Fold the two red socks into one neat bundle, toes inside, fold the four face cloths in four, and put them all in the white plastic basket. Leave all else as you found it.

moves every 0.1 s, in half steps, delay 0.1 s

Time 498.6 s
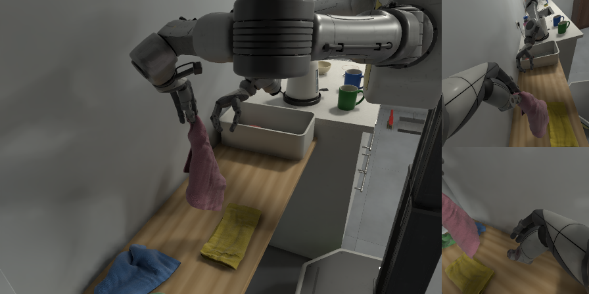C533 R495644504489572432401500517026t515530634i525572635m506571635r488573631e571582604 L474604450516599498496498400000t518453632i524441636m507442634r489446631e516529362

R496514482480494503500 L504494493500526512500t503473486
R495516479480494503500 L504496493500526512500t503473486
R492514477480494503500 L504494493502526513500t503473486
R493512476480494503500 L506496494502526513500t503473486
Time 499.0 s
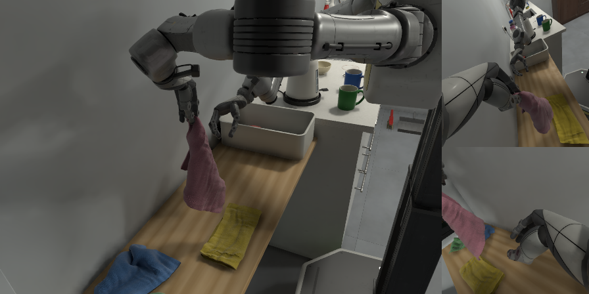C533 R493647500491564423401501512026t515530634i525572635m506571635r488573631e575591602 L474603448507600496480498402000t518453632i524441636m507442634r489446631e516529362

R492512473480496503500 L507496495502526513500t503473486
R493512471480496503500 L506496497502526513500t503473486
R491512470480496503500 L505496496503526511500t503473486
R492510473481496501500 L505496496503524511500t503473486
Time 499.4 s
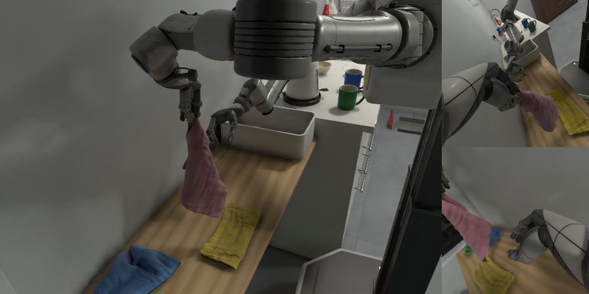C533 R491649493494551414400501508026t515529634i525572635m506571635r488573631e580609594 L474603447496600498460497409000t518453632i524440636m507442634r489446631e516530361

R493508476483496502500 L505498498504520509500t503473486
R494504481487496502500 L507498499503516506500t503473486
R499502486492498502500 L506498501503512504500t503473486
R501500494 L504496502501506503500t503473486
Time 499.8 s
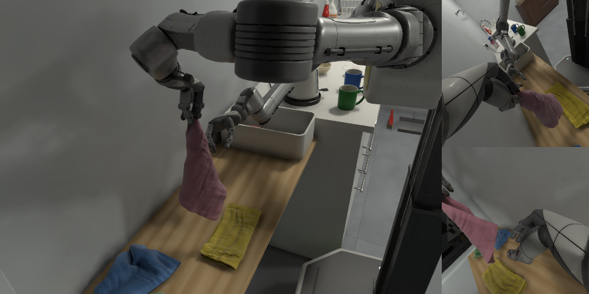C533 R489651487496541409400500504026t515530634i525572635m506571635r488573631e582616587 L474603446490600502448497415000t518453632i524440636m507442634r489446631e517531361

Lt503473486
Lt503473486
L504498500t503473486
Lt503473486
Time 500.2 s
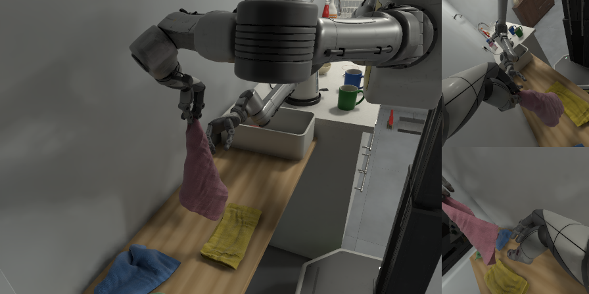C533 R489651487496540409400500504026t515529634i525572635m506571635r488573631e582617587 L474603447490599502446496416000t518453632i524440636m507442634r489446631e517531361

Lt503473486
L503498499t503473486
Lt503473486
L504498500t503473486
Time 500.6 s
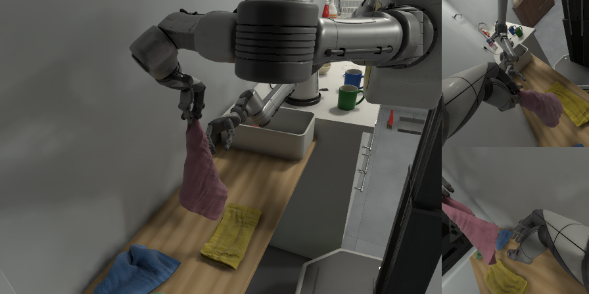C533 R489651487496540409400500504026t515530634i525572635m506571635r488573631e582617587 L474603446490599502446496416000t518453632i524440636m507442634r489446631e517531361

Lt503473486
Lt503473486
Lt503473486
Lt503473486
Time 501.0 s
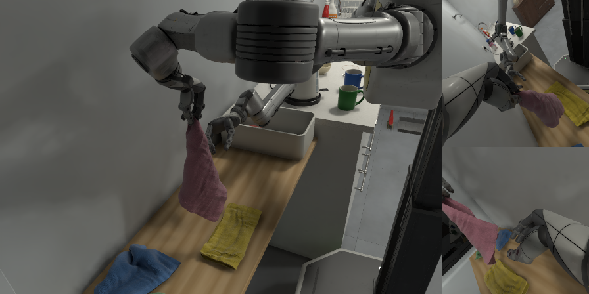C533 R489651487496540409400500504026t515530634i525572635m506571635r488573631e582617587 L474603446490599502447496416000t518453632i524440636m507442634r489446631e517531361

Lt503473486
L504498502500504500500t503473486
R502496501 L504498502500508500500t503473486
R501496498500498500500 L504498500500514500500t503473486e489498512
R501496498 L504498500499518502500t503473486
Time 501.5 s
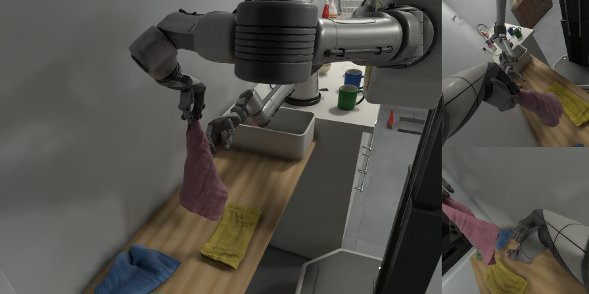C533 R489651487496541409400500504026t515530634i525572635m506571635r488573631e582616587 L474603446490599503443497418000t518453632i524440636m507442634r489446631e516531362

R501496498500496500500 L506496501499522502500t503473486
R501496498 L507498499500526500500t503473486
R499494497500496500500 L507498499500528500500t503473486
L507498499500526500500t503473486
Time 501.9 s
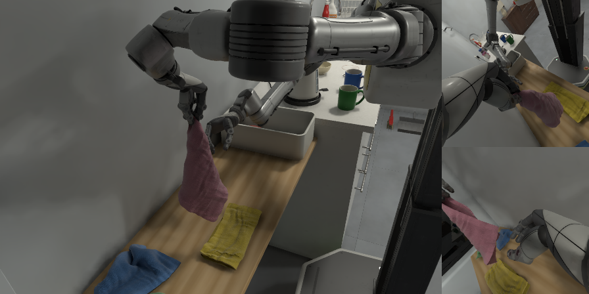C533 R488650486498541409400500502026t515529634i525572635m506571635r488573631e580615587 L475603446490599505430496429000t518453632i524440636m507442634r489446631e514531364

R501494498500496500500 L507498499500526500500t503473486
R501496498 L507498499500528500500t503473486
R499494497500498500500 L506498501500528500500t503473486
R499496497500496500500 L506498501498528499500t503473486
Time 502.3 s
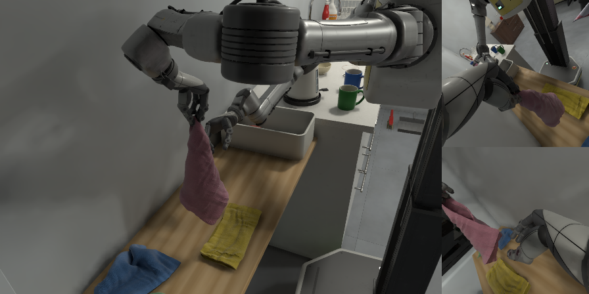C533 R488650485500541409400500500026t515529634i525572635m506571635r488573631e579614587 L475603445491599507417497444000t518453632i524440636m507442634r489446631e511533367

R501494498 L506498501498528499500t503473486
R500494500500498500500 L507496499500526500500t503473486
R501494498500498500500 L507496499500526500500t503473486e483500523
R499496497500496500500 L507496499499528502500t503473486
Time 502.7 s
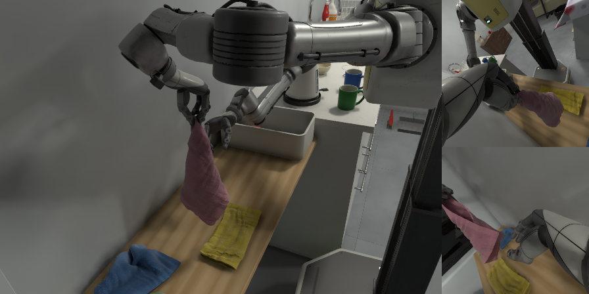C533 R487649485502541409400500498026t515530634i525572635m506571635r488573631e577612587 L476603445493599509408497461000t518453632i524440636m507442634r489446631e508534370

R499496497500496500500 L507498499499528502500t503473486
R501496498500496500500 L506498501500528500500t503473486
R501494498 L506498501500526500500t503473486
R499494497500498500500 L506498501500526500500t503473486
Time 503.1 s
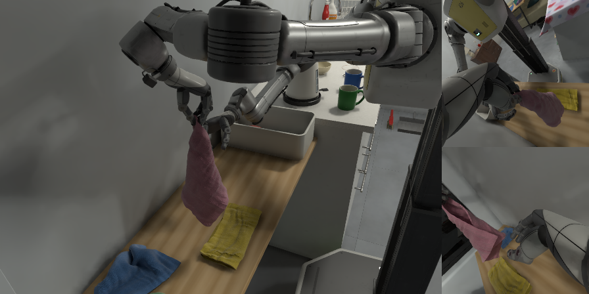C533 R487649484505541409400501495026t515530634i525572635m506571635r488573631e575611586 L477603445495599510402497480000t518453632i524440636m507442634r489446631e506534373

R499494497500496500500 L507498499499528502500t503473486
R501494498 L507498499497528501500t503473486
R501496498499496502500 L507498499498528499500t503473486
R501496498 L506498501500526500500t503473486
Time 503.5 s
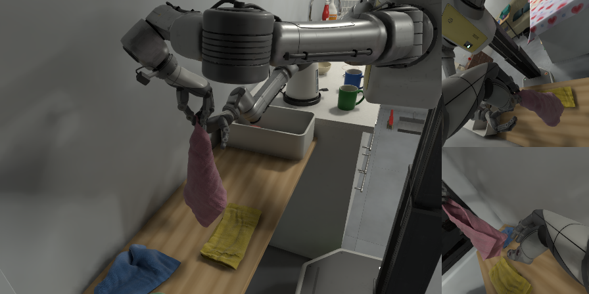C533 R486648483507541409400501493026t515529634i525572635m506571635r488573631e573610586 L478603445496599511400496500000t518453632i524440636m507442634r489446631e504535376

R501494498500498500500 L506498501500526500500t503473486
R502494496500498500500 L507498499500524500500t503473486e489496519
R501496498500498500500 L507498499500518500500t503473486
R501496498500498500500 L504496500499514502500t503473486r500501500
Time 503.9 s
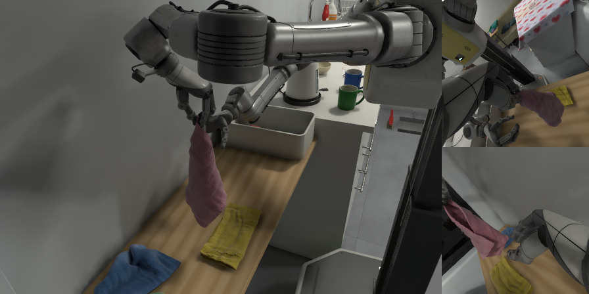C533 R486647483508540409400500491026t515529634i525572635m506571635r488573631e572609585 L478603444499599512402497518000t518453632i524440636m507442634r489446631e503535378

Lt503473486
L504498502t503473486
Lt503473486
Lt503473486
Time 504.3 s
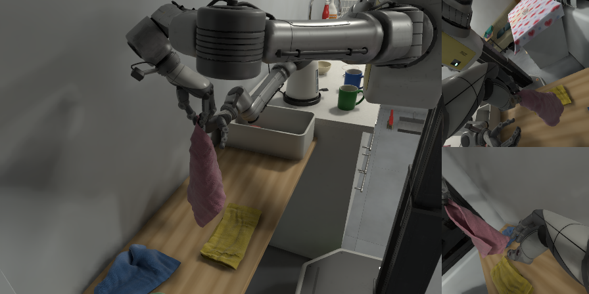C533 R486647482509540409400500490026t515530634i525572635m506571635r488573631e572609585 L478603444499599511403496523000t518453632i524440636m507442634r489447631e503535379

Lt503473486
Lt503473486
L504496502500502500500t503473486
Lt503473486
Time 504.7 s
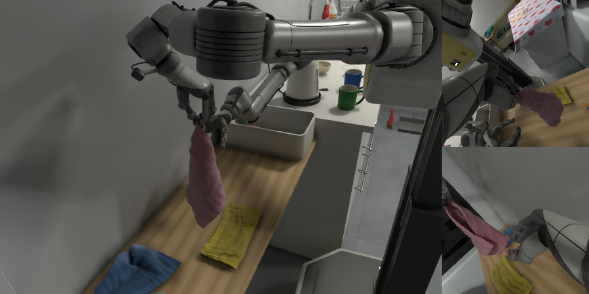C533 R486647483509541409400500490026t515530634i525572635m506571635r488573631e572609585 L478603444499599511403496523000t518453632i524440636m507442634r489447631e502535379

L503498504500500500500t503473486
L504498502t503473486
Lt503473486
Lt503473486
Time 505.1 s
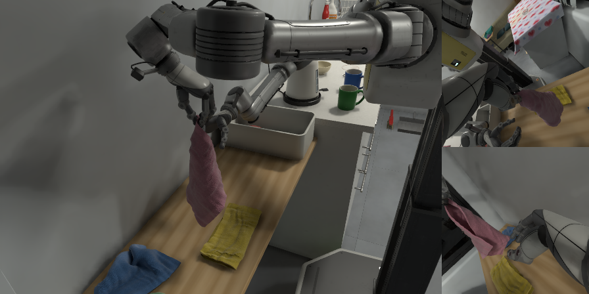C533 R486647483509541409400500490026t515530634i525572635m506571635r488573631e572609585 L478603445499599511403496523000t518453632i524440636m507442634r489447631e502535379

Lt503473486
Lt503473486
Lt503473486
R502494496500498500500 Lt503473486
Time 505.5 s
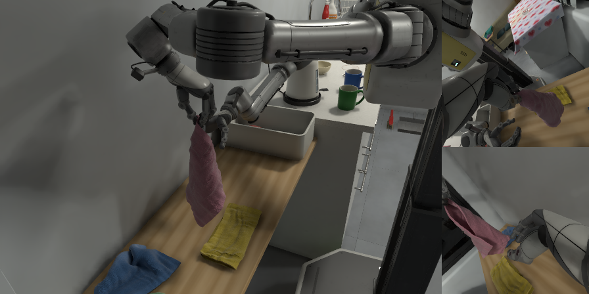C533 R486647483509541409400500490026t515530634i525572635m506571635r488573631e572609585 L478603445499599511403496523000t518453632i524440636m507442634r489447631e502535379

R501490489 Lt503473486
R502486480500496500500 Lt503473486
R500484475500494500500t500502500i500499500m500498500r500498500 Lt503473486
R500484470t501504500i500496500m500496500r500496500 Lt503473486
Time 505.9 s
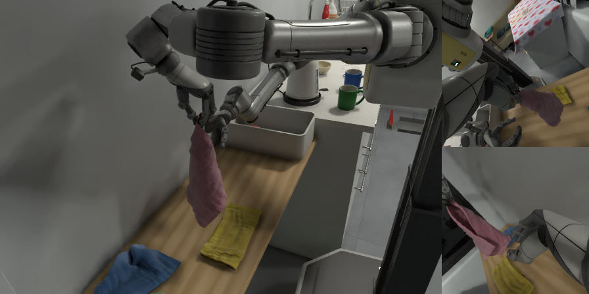C533 R485645479511540409401501488026t515530634i525572635m506571635r488573631e569606584 L478603445499599511403496523000t518453632i524440636m507442634r489447631e502535379

R501486469501496503500t501508498i499496499m500498499 Lt503473486
R503486465501494503500t500501500i500499500m500499500r500499500 Lt503473486
R502488467500494500500t500501500i499500500r500499500 Lt503473486
R502492467500496500500t500509498i500495499m500497500 Lt503473486
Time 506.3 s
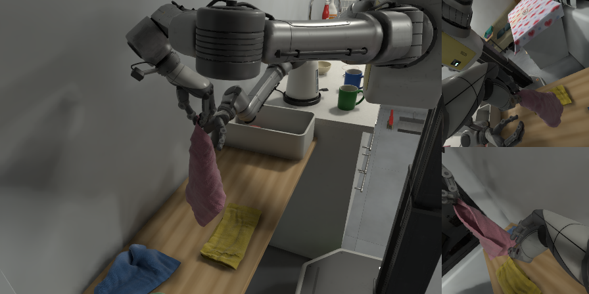C533 R485643474514541410401500485017t516535633i524568635m506569635r488569631e566605581 L478603444499599511403496523000t518453632i524440636m507442634r489447631e502535379

R504494468500496500500t500499500i500500501m500499500 Lt503473486
R506496469t500501500i500499500m500499500 Lt503473486
R506496469500498500500t499494502i500502501 Lt503473486
R506500469500498500500 Lt503473486
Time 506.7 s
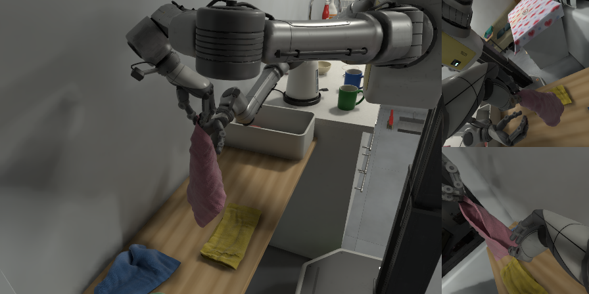C533 R485642466517541410402500482015t516536634i524567635m506567635r488568631e562605576 L478603445499599511403496523000t518453632i524440636m507442634r489447631e502535379

R508504468 Lt503473486
R510508469500498500500 Lt503473486
R509510471 Lt503473486
R508512473499498502500 Lt503473486
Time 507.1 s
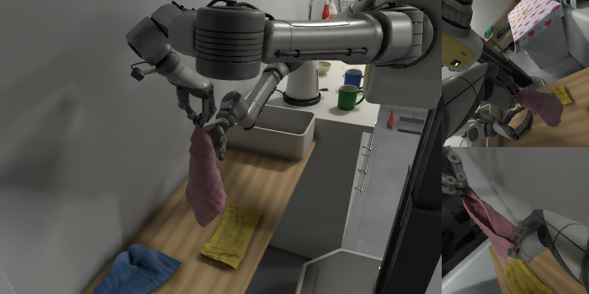C533 R486644459518541410402501480019t516533635i524568636m506567635r488568631e560606571 L478603445499599511403496523000t518453632i524440636m507442634r489447631e502535379

R509514475 Lt503473486
R511512481 Lt503473486
R508508489 Lt503473486
R506504494 Lt503473486
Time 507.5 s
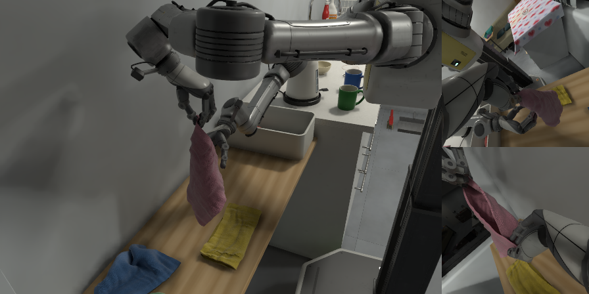C533 R488647454519540410402500479019t516533635i524568636m506567635r488568631e561610567 L478603444499599511403496523000t518453632i524440636m507442634r489447631e502535379

Lt503473486
Lt503473486
Lt503473486
Lt503473486
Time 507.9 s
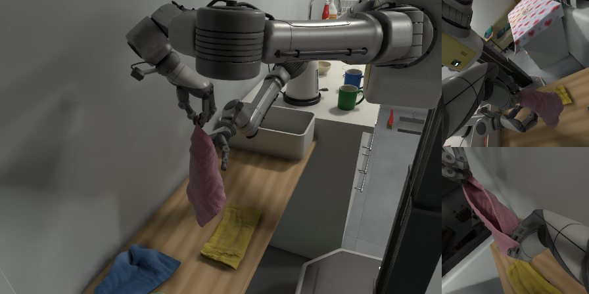C533 R488647453519540410402500480019t516533635i524568636m506567635r488568631e561610566 L478603445499599511403496523000t518453632i524440636m507442634r489447631e502535379

Lt503473486
Lt503473486
Lt503473486
Lt503473486
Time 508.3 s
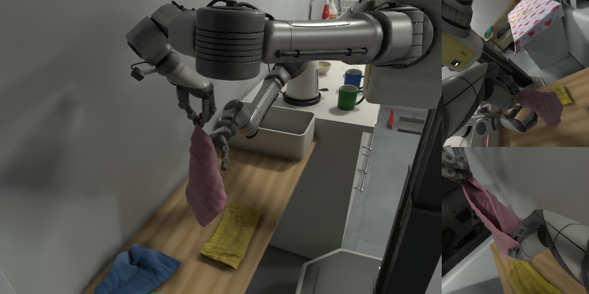C533 R488647453519540410402500480019t516533635i524568636m506567635r488568631e561610567 L478603445499599511403496523000t518453632i524440636m507442634r489447631e502535379

Lt503473486
Lt503473486
Lt503473486
Lt503473486
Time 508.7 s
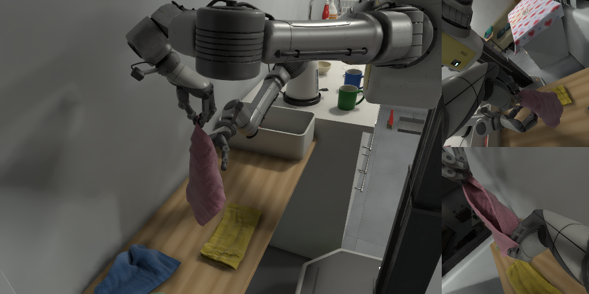C533 R488647453519540410402500480019t516533635i524568636m506567635r488568631e561610567 L478603445499599511403496523000t518453632i524440636m507442634r489447631e502535379

Lt503473486
Lt503473486
Lt503473486
Lt503473486
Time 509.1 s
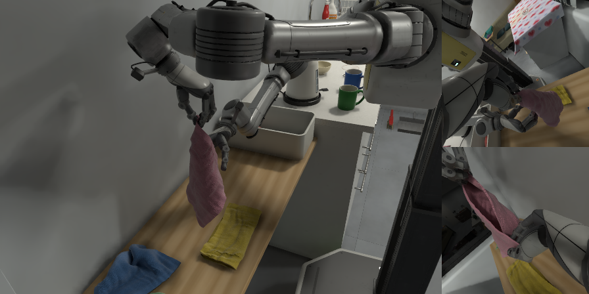C533 R488647453519540410402500480019t516533635i524568636m506567635r488568631e561610567 L478603445499599511403496523000t518453632i524440636m507442634r489447631e502535379

Lt503473486
Lt503473486
Lt503473486
Lt503473486
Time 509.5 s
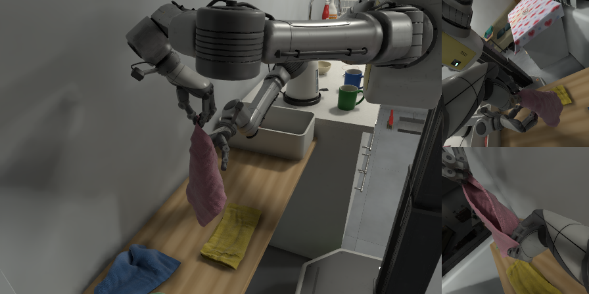C533 R488647453519540410402500480019t516533635i524568636m506567635r488568631e561610567 L478603445499599511403496523000t518453632i524440636m507442634r489447631e502535379

Lt503473486
Lt503473486
Lt503473486
Lt503473486
Lt503473486
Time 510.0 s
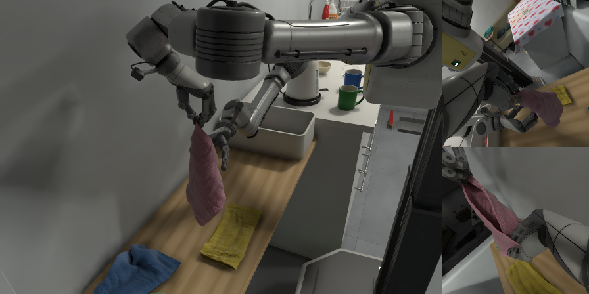C533 R488647453519540410402500480019t516533635i524568636m506567635r488568631e561610567 L478603445499599511403496523000t518453632i524440636m507442634r489447631e502535379

Lt503473486
Lt503473486
Lt503473486
Lt503473486
Lt503473486
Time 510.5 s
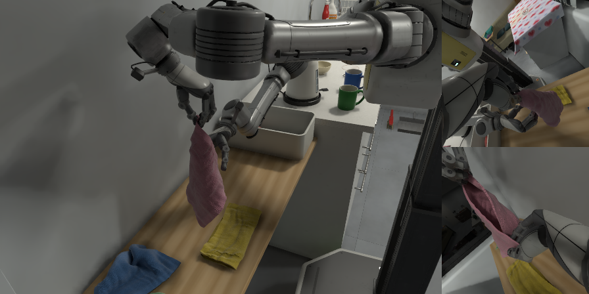C533 R488647453519540410402500480019t516533635i524568636m506567635r488568631e561610567 L478603445499599511403496523000t518453632i524440636m507442634r489447631e502535379

R504498497 Lt503473486
R506498494t501503500i500499500r500499500 Lt503473486
R506498494t501504500i500496500m500496500r500496500 Lt503473486
R505498496t501507498i500496499m500499500r500494500 Lt503473486
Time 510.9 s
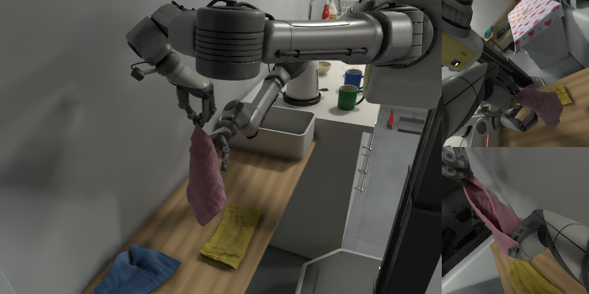C533 R488647452519540410402500480015t516535635i524567636m506567635r488567631e561610566 L478603445499599511403496523000t518453632i524440636m507442634r489447631e502535379

R504498497t500502500i500499500r500497500 Lt503473486
Ri500499500m500499500r501500500 Lt503473486
Rt499500500m500499500r500499500 Lt503473486
Rt501512496i499493498m500496499r500496500 Lt503473486
